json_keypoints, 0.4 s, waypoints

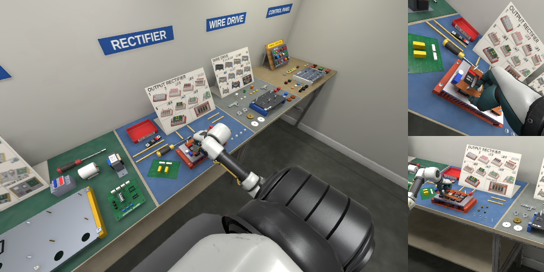R 423 -332 84, 3 -2 -100, 100 1 3, 7, tips 15 31 124, 16 62 125, 7 44 63, -10 41 57, -21 41 52. Base. Head -39 48. Camera 52 -55 698, 52 -42 -75, -63 -77 0
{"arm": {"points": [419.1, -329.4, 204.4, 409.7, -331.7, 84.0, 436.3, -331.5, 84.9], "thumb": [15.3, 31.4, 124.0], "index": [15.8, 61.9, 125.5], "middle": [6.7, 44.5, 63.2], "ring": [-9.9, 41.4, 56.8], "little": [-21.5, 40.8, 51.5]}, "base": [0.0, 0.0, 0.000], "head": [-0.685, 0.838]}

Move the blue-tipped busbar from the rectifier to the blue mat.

{"arm": {"points": [419.4, -322.7, 213.7, 413.1, -330.5, 93.7, 433.1, -330.4, 94.3], "thumb": [19.3, 62.5, 110.0], "index": [21.2, 30.9, 110.7], "middle": [6.7, 44.8, 63.0], "ring": [-10.1, 42.5, 55.7], "little": [-21.5, 41.8, 50.5]}, "base": [-0.1, 0.0, 0.000]}
